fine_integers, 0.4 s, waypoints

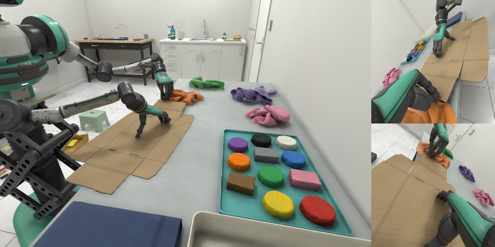R 591 47 823, 2 -1 -100, 39 92 0, 96, tips 15 -29 113, 21 122 113, 4 126 112, -13 125 109, -29 119 90. L 557 323 865, 5 -15 -99, -61 78 -15, 0, tips 8 -45 121, 21 -45 124, 5 -56 130, -12 -45 121, -27 -49 109. Base. Camera 878 -610 1228, -18 86 -47, 98 20 0
59086,4718,82320,6238,30580,-18,9600,1545,-2930,11302,2063,12216,11331,386,12591,11224,-1263,12470,10949,-2916,11938,9005,55697,32295,86530,10185,-29593,2483,0,799,-4498,12063,2144,-4510,12388,479,-5554,12957,-1185,-4486,12072,-2705,-4885,10927,0,0,0

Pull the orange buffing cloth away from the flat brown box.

58981,3518,81655,5549,30790,-109,9600,1468,-2865,11321,2063,12316,11231,371,12296,11386,-1268,12470,10952,-2953,12021,8874,53794,31039,85068,10719,-28861,6468,0,1864,-6647,11003,1847,-2992,11642,529,-3765,12072,-1141,-4372,11987,-2710,-4955,10925,-4,-5,-2
